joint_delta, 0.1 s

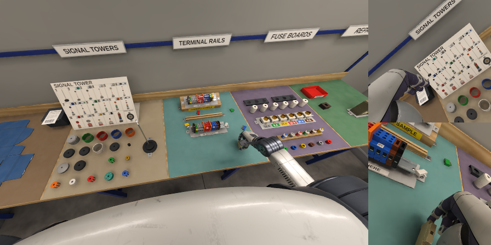R joints -27 39 8 115 24 -51 29, 393 -394 33, 2 7 -100, 97 -23 1, 31, tips 15 14 125, 15 77 125, 7 43 74, -10 40 66, -21 39 60. L joints -44 83 90 108 92 -99 12, 378 506 522, 0 0 -100, -100 0 0, 96, tips 15 12 123, 21 -106 124, 4 -106 125, -13 -107 122, -28 -104 102. Torso joints 821. Base. Head -9 54. Camera 122 -11 702, 58 -9 -81, -15 -99 0

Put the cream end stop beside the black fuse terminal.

R500500500500500500500484t501512498i501489498m500500498r500500498l500500498 B500500500 E501500
